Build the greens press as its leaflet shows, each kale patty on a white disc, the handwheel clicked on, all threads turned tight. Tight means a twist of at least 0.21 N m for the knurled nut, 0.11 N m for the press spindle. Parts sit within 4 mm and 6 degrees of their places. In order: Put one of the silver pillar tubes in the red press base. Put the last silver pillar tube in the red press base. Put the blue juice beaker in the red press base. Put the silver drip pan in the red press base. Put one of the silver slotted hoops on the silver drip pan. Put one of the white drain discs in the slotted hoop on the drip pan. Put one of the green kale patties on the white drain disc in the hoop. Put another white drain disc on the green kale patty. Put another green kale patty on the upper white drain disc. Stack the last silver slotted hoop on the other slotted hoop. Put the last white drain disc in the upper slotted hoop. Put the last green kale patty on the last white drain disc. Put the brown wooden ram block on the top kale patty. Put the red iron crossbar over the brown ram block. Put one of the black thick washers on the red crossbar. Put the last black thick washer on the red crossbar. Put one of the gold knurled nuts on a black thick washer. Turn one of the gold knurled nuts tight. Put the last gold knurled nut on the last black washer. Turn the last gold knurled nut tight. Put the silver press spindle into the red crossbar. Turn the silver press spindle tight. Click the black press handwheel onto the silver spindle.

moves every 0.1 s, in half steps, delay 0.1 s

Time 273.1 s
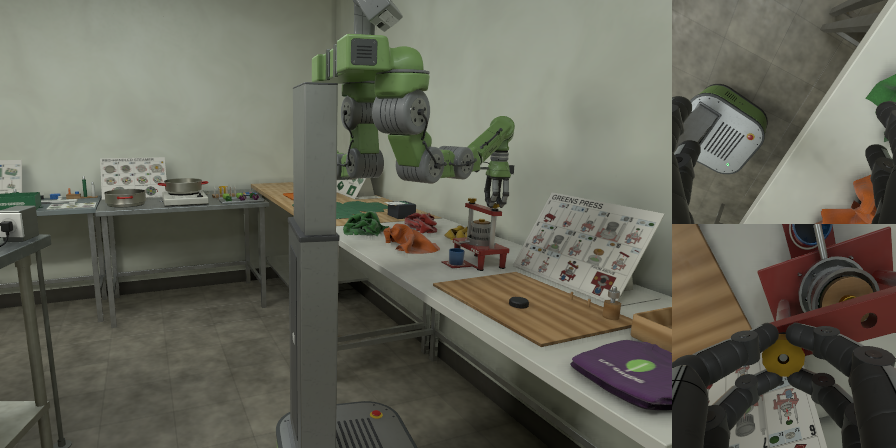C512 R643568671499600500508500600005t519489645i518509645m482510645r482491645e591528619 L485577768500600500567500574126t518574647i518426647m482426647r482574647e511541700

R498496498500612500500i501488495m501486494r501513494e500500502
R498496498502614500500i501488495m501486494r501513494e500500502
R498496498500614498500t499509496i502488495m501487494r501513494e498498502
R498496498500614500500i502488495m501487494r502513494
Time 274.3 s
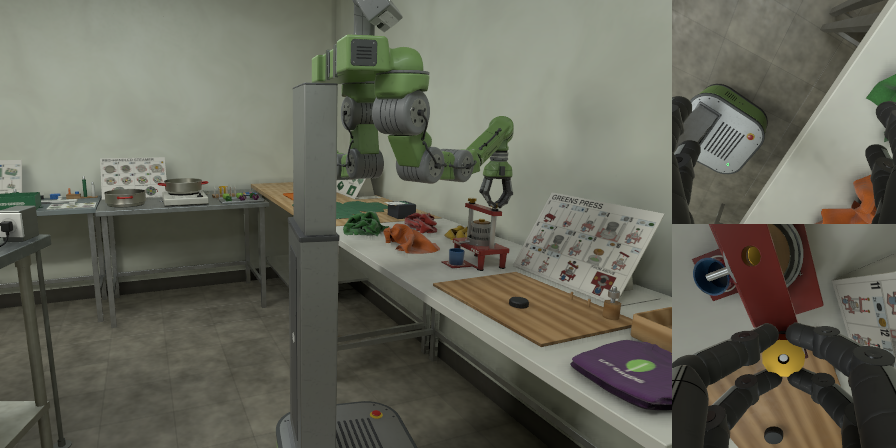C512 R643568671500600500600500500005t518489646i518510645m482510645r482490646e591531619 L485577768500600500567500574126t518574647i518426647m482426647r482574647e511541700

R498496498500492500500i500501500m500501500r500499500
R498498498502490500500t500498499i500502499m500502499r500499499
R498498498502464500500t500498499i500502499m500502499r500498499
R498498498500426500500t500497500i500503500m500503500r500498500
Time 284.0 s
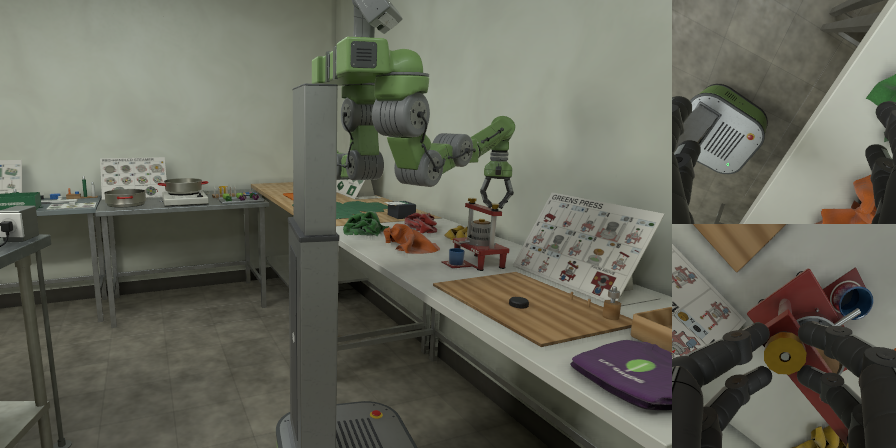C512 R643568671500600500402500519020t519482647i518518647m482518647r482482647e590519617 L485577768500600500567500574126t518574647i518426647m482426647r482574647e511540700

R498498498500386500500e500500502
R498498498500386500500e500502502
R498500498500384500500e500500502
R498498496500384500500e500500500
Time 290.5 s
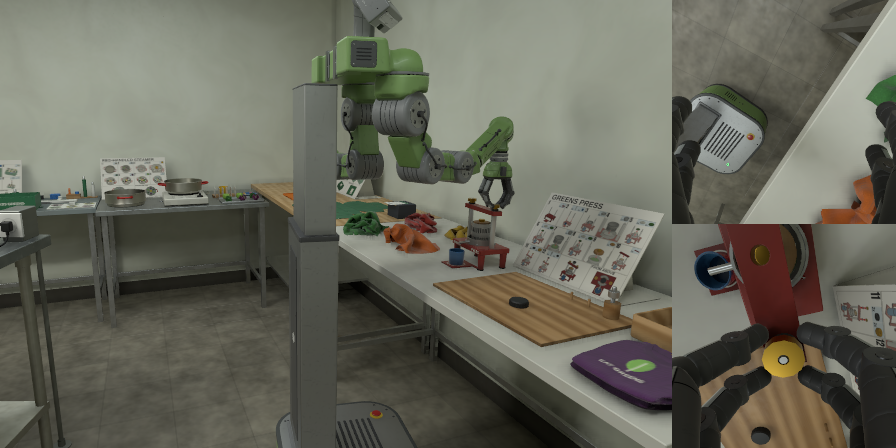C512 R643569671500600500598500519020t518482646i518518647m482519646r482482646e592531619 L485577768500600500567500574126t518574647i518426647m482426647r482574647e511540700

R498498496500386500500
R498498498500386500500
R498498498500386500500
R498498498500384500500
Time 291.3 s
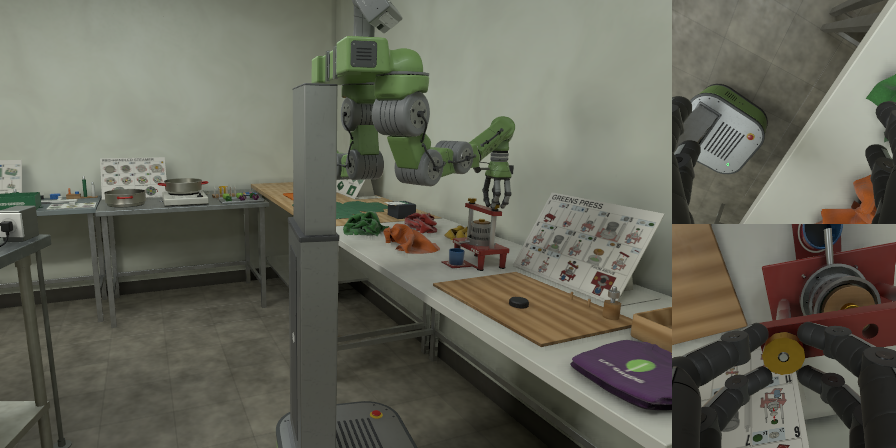C512 R643569671500600500475500597020t519482646i518518647m482518646r482483646e590524618 L485577768500600500567500574126t518574647i518426647m482426647r482574647e511540700

R498498498500386500500
R498496498500386500500
R498498496500386500500
R498498496500384500500e498492500
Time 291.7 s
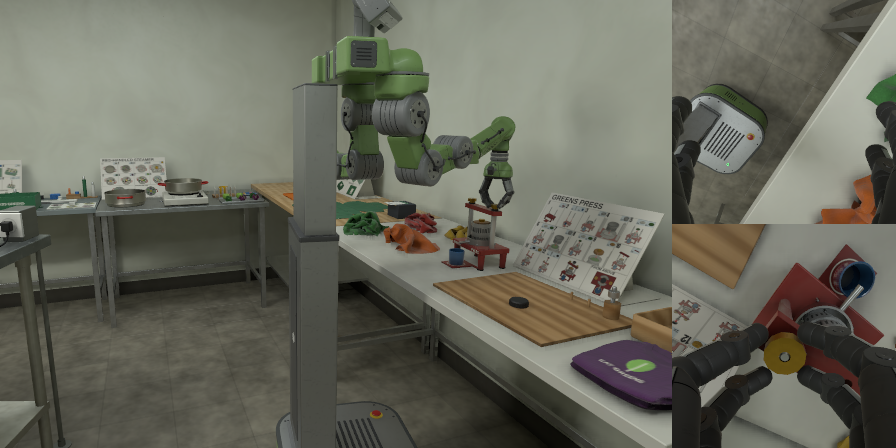C512 R643569671500600500412500548020t519482646i518518647m482518646r482483646e590520617 L485577768500600500567500574126t518574647i518426647m482426647r482574647e511540700

R498498496500384500500e498502502
R498498498500384500500e500504502
R498498498500386500500e500502502
R500498498500386500500e500500500
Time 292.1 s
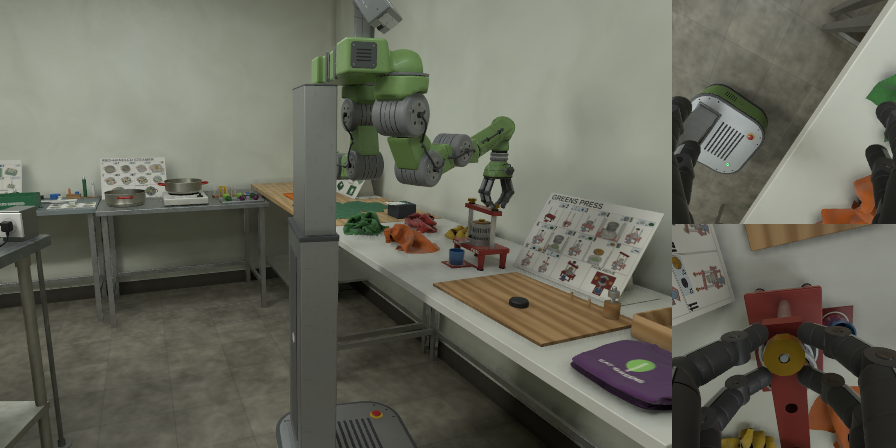C512 R643569671500600499405500469020t519482646i518518647m482518646r482483646e590519617 L485577768500600500567500574126t518574647i518426647m482426647r482574647e511540700

R498500496502386500500
R498498496502384500500e500500500
R498498496500384500500
R500498498500384500500
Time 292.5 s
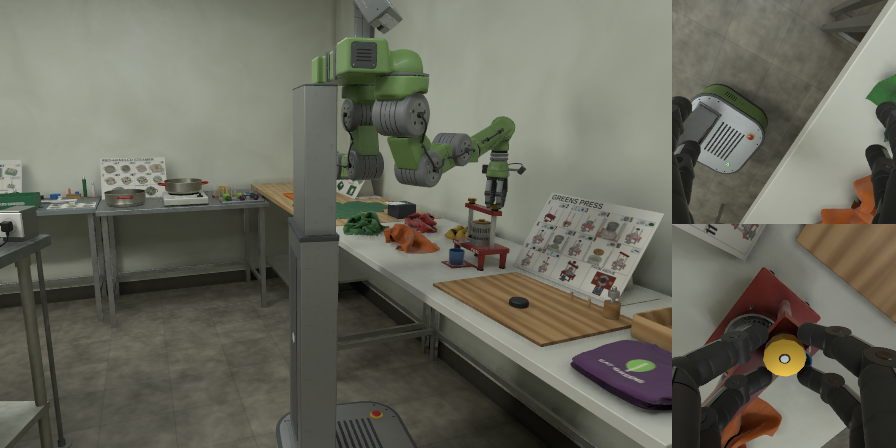C512 R643569671500600500458500409020t519482646i518518647m482518646r482483646e589519617 L485577768500600500567500574126t518574647i518426647m482426647r482574647e511541700

R500498498500386500500
R498498498500386500500
R498498498500384500500
R498498496502384500500
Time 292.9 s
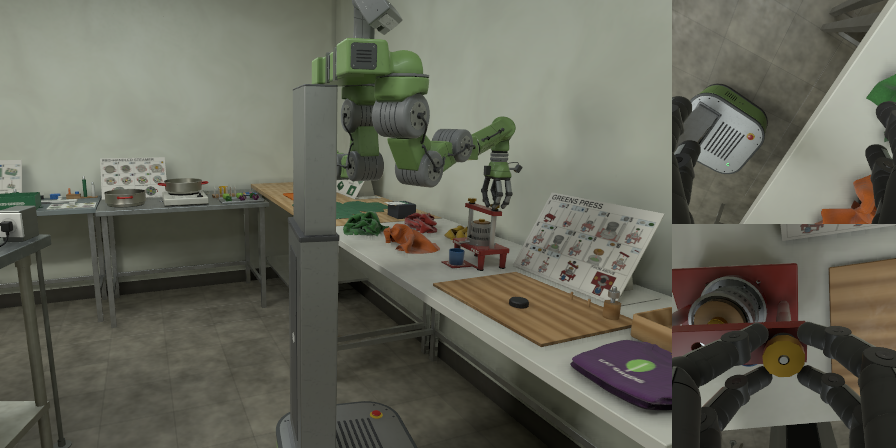C512 R643569671500600500537500407020t519482646i518518647m482518646r482483646e589515617 L485577768500600500567500574126t518574647i518426647m482426647r482574647e511541700

R498498496502386500500
R498498496500394500500
R500498498500430500500
hold
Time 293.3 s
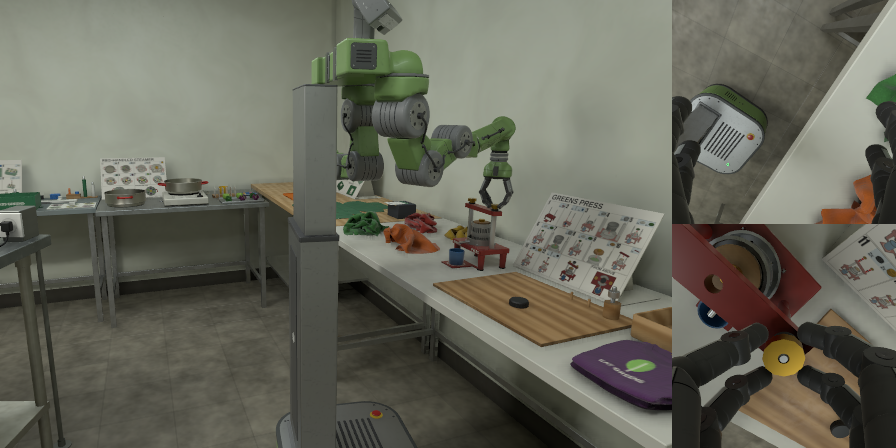C512 R643569671500600500593500462020t519482646i518518647m482518646r482483646e589513616 L485577768500600500567500574126t518574647i518426647m482426647r482574647e511541700

hold
R498498496500500500500
hold
hold
R498500498500504500500t500502500i500497500m500498500r500502500e500508502
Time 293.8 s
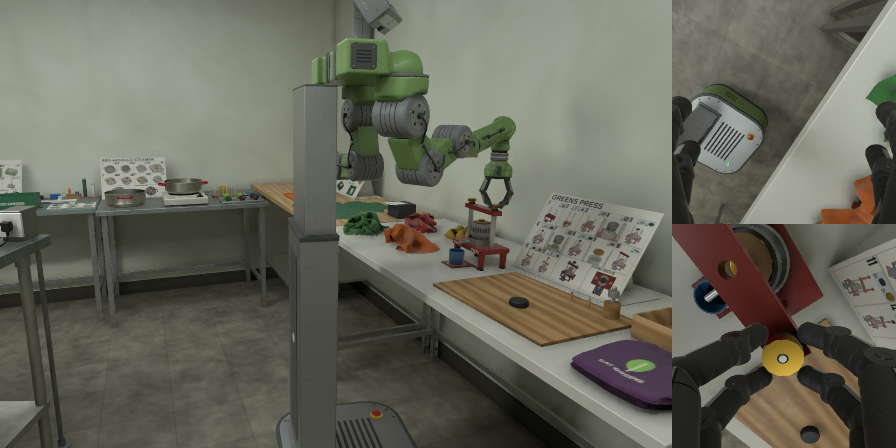C512 R643569671500600500597500474020t519482646i518518647m482518646r482483646e589513616 L485577768500600500567500574126t518574647i518426647m482426647r482574647e511541700

R498500498500508500500t500504500i500495500m500496500r500504500e500514504 Le500500502
R498500498500510500500i500495500m500496500
R498498496500518500500t500504500i500495500m500496500r500504500
R498498496500552500500t500504500m500496500r500499500
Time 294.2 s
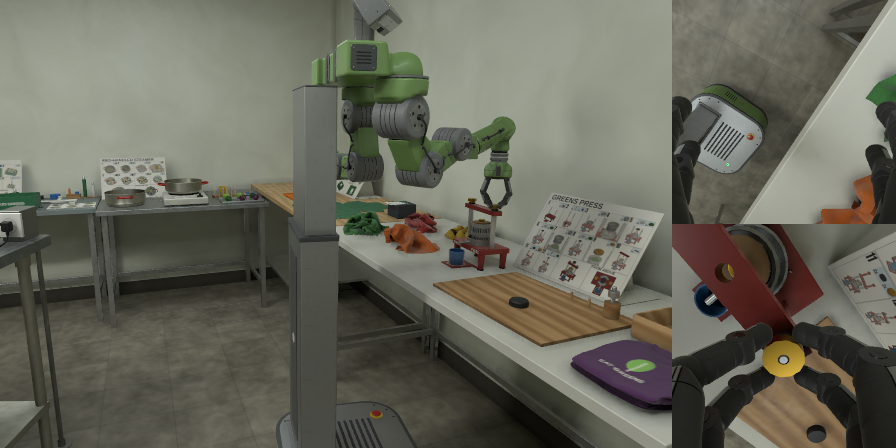C512 R643569671500600500595500469012t519485646i518514647m482515646r482485647e589515617 L485577768500600500567500574126t518574647i518426647m482426647r482574647e511541700

R498498498500588500500t500502499i500495498m500496498r500504498
R498498498500610500500t500505497i500490495m500491496r500510496
R498498498500614498500t500508496i500485493m500486494r500516494
R498498498500614498500i500488494m500485493
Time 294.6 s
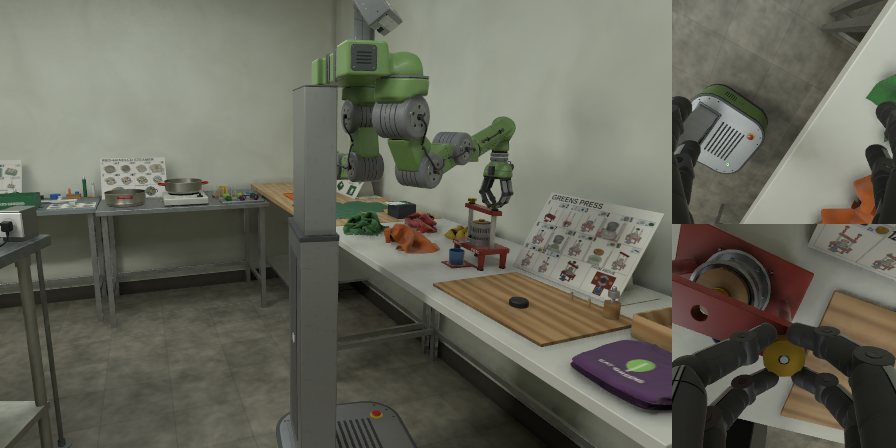C512 R643569671500600500559500419004t519489645i518509645m482513646r482489645e589518617 L485577768500600500567500574126t518574647i518426647m482426647r482574647e511541700

R498496498502614498500t500507498i500488495m500485494r500513495
R498496498502616500500r500512495
R498496498500616500500t499506498i500488495r500512495
R498496498500616500500m500487495r500513495
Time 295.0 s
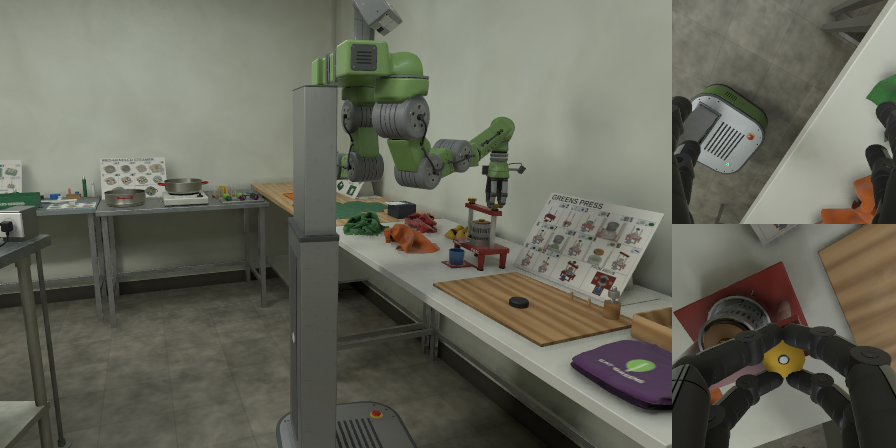C512 R643569671500600500481500402000t519492644i518507645m482509645r482491645e590523617 L485577768500600500567500574126t518574647i518426647m482426647r482574647e511541700

R498496498500614500500t499506497
R498496498500614500500m500486494r500513494
R498498498500614500500m500487494r500513494
R498498498500616498500e502506504
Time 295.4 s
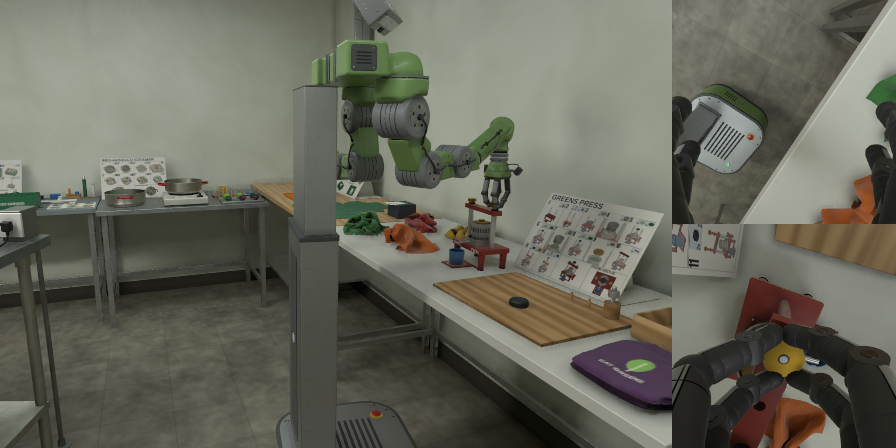C512 R643569671500600500415500447000t519493644i518506645m482509645r482492645e591527618 L485577768500600500567500574126t518574647i518426647m482426647r482574647e511541700

R500496498500614500500t500505498i500490495m500488495r500511495
R500498498500614500500m500489495e502498504
R500498498500614500500e500498504
R500498498500616500500i500491496e500496504
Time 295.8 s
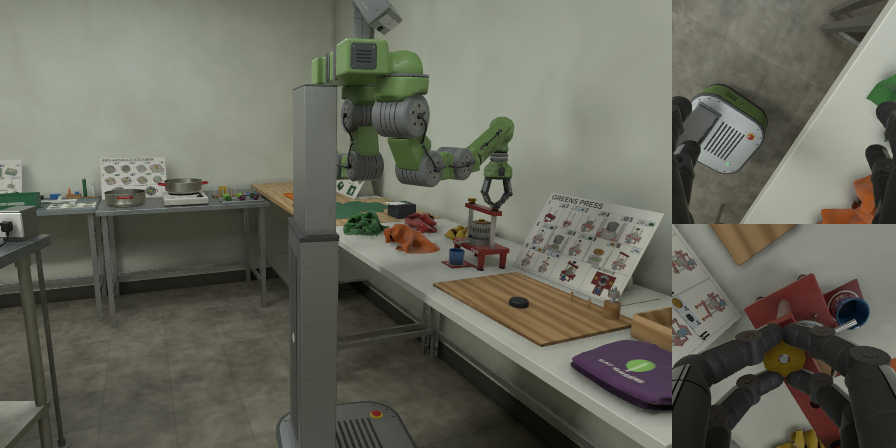C512 R643569671500600500403500525000t519493644i518507645m482509645r482492645e591529619 L484577768500600500567500574126t518574647i518426647m482426647r482574647e511540700

R500498498500616500500t499504499m500490496r500510496e500498504
R500498498500616500500i500492496r500509496e500496502
R500498498500616500500i500492497m500491497e500496502
R500498498500614500500t499503499i500494497m500492497r500508497e500498504
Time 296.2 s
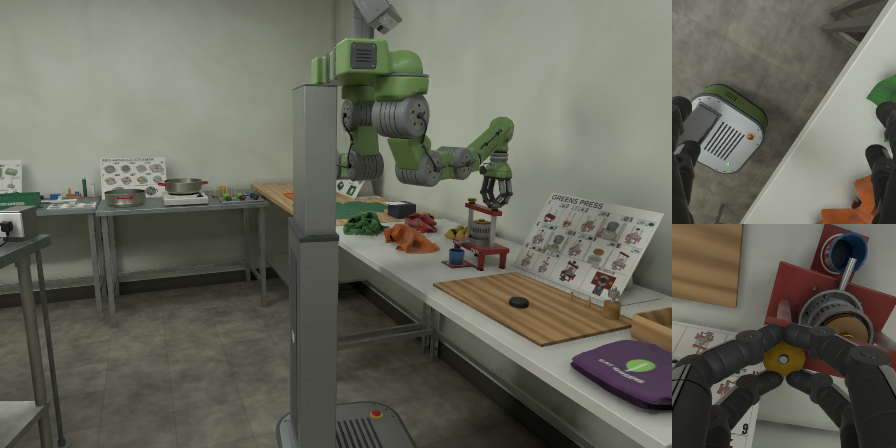C512 R643569671500600500452500588000t519492645i518507645m482509645r482491645e591529619 L484577768500600500567500574126t518574647i518426647m482426647r482574647e511540700

R500498498500614500500t499502499i500496498m500494498r500506498e500500502
R500498498500616500500t499501500i500498499m500496499r500504499e500500500
R500498498500616500500t499500500i500499499m500497499r500503499e500498500
R500498496500614500500t499500500i500499500m500498499r500503499
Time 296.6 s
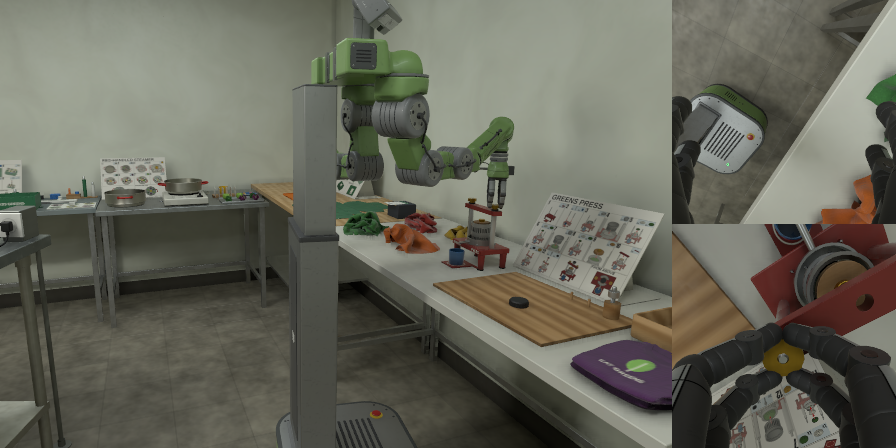C512 R643569671500600500531500595000t519492645i518507645m482509646r482490646e591529619 L485577768500600500567500574126t518574647i518426647m482426647r482574647e511540700

R498498496500614500500t499500500i500501500r500502499e500506502
R498500496500616500500t500499500m500499499
R498500498500616500500i500501500
R498498498502614498500m500499500r500501500e503516506
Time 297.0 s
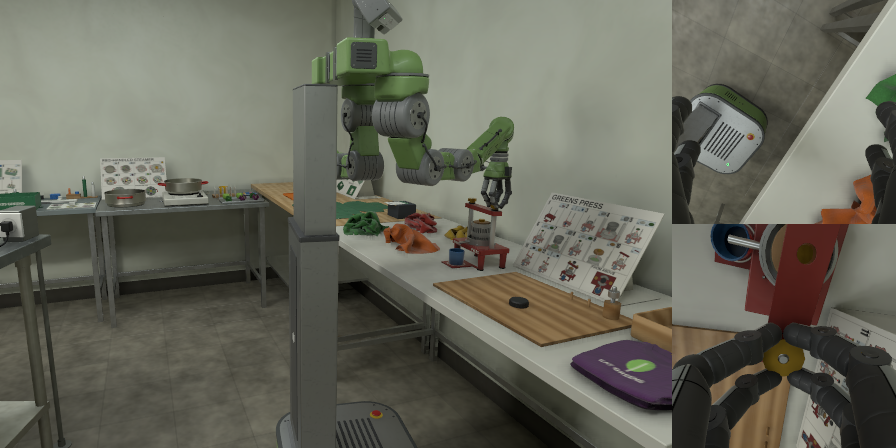C512 R643569671500600500591500542001t519491645i518508645m482510646r482490646e591530619 L485577768500600500567500574126t518574647i518426647m482426647r482574647e511540700

R498498498502608498500t499501500i500498499m500496499r500504499
R498498498500570500500t499504499i500494498m500492497r500508497
R498498498500528500500m500491497r500508497
Ri500495498m500493497r500507497
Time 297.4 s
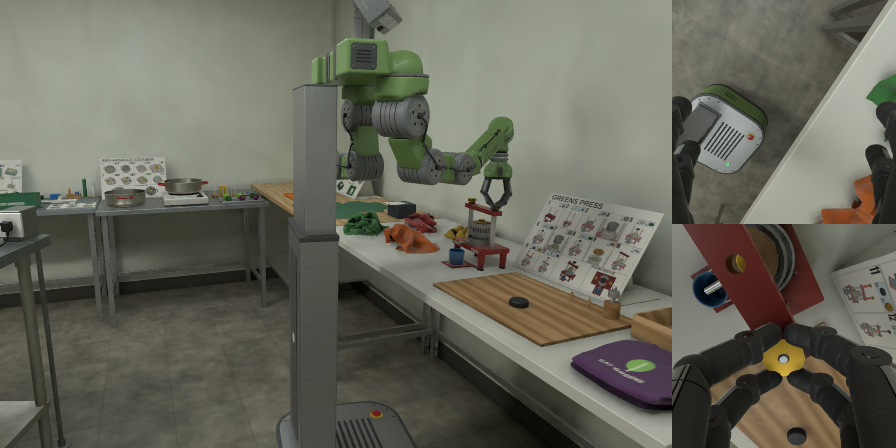C512 R643569671500600500598500482000t519492645i518508645m482509646r482491646e592533620 L485577768500600500567500574126t518574647i518426647m482426647r482574647e511540700

Rt500501499i500497498m500495498r500505498
Rt500501500i500498499m500496499r500504499
R498498498500496500500t500498500i500501500m500499499r500501499
R498498498500492500500t499494501i500506501m500504500r500495500
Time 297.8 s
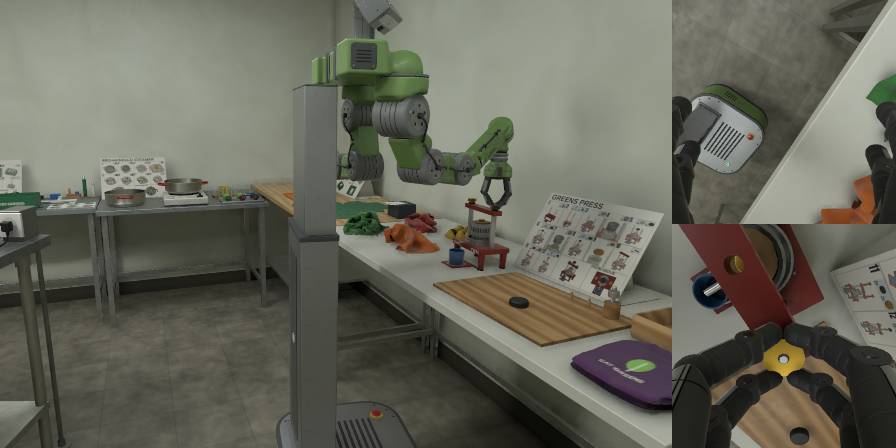C512 R643569671500600500598500482001t519491645i518508645m482509646r482491646e592533620 L485577768500600500567500574126t518574647i518426647m482426647r482574647e511540700

R498500498500490500500t499491501i500509501m500508500r500492500
R498498498500484500500t499492501i500509501m500508501r500492501
R498498498500450500500t500494501i500508501m500508501r500493501
R500498498500412500500t500498500i500503500r500497500
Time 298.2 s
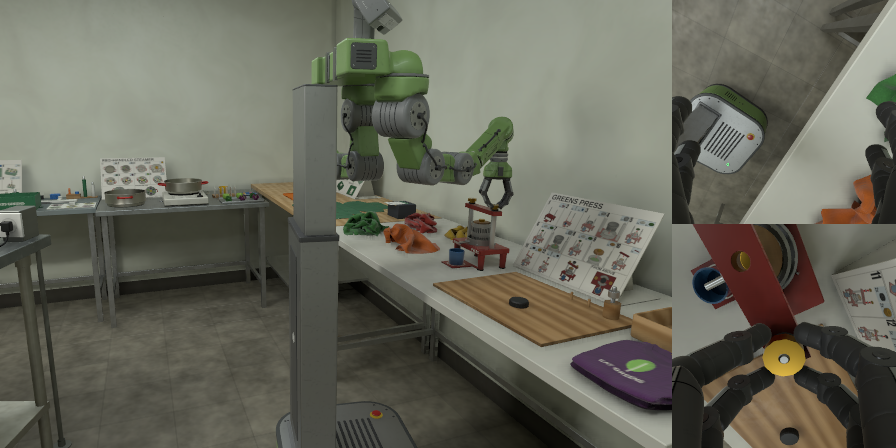C512 R643569671500600500600500493017t518483647i518516646m482516646r482484646e592533620 L485577768500600500567500574126t518574647i518426647m482426647r482574647e511540700

R500500496500392500500m500501500r500499500
R498498496500390500500t500501500i500499500
R498498496500388500500
R498498496500388500500
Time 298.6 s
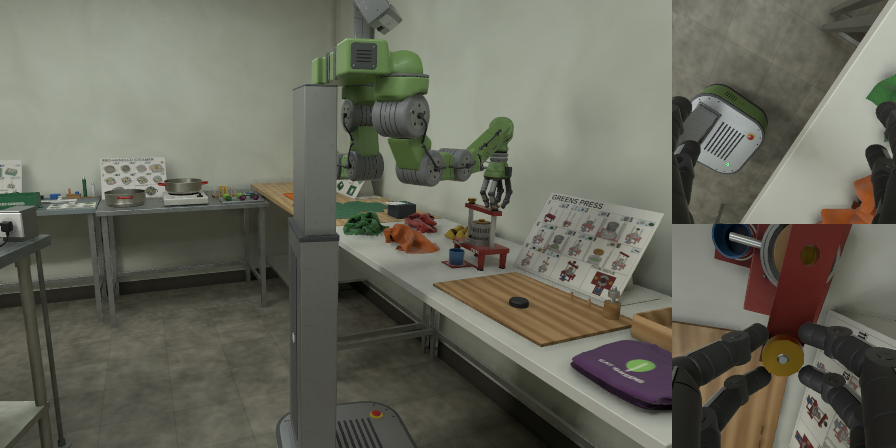C512 R643569671500600500578500563020t518482647i518518647m482519647r482482646e591530619 L485577768500600500567500574126t518574647i518426647m482426647r482574647e511540700

R500498496500388500500
R500498498500390500500
R498498498500390500500
R498498498500388500500
